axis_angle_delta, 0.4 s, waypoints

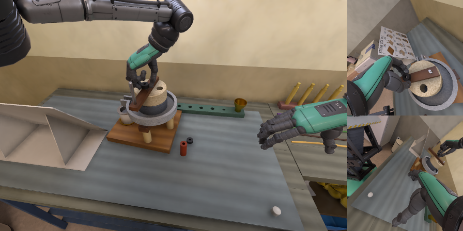R 383 -245 216, 0 0 -100, -1 100 0, 96, tips 15 -27 114, 21 120 115, 4 120 116, -13 121 113, -28 117 92. L 549 167 267, 0 0 -100, 12 -99 0, 22, tips 14 -29 125, 23 -65 125, 6 -65 126, -10 -40 66, -21 -39 60. Base. Head 8 38. Camera 124 11 538, 72 11 -68, 14 -99 -1

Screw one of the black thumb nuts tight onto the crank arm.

right position: 0.0 0.0 0.0; thumb: 0.0 -0.1 -0.1; index: 0.0 0.0 0.0; middle: 0.0 0.0 0.0; ring: 0.0 0.0 0.0; little: 0.0 0.1 0.0
left position: -0.1 0.0 0.0; rotation: 0.02 0.01 1.00 8.7; gripper: 0.5; thumb: 0.1 -1.0 -0.2; index: 0.0 0.3 0.0; middle: 0.0 0.4 -0.1; ring: 0.0 -0.1 -0.3; little: 0.0 0.0 -0.2
base: 0.0 0.0 0.0
head: -0.1 -0.1
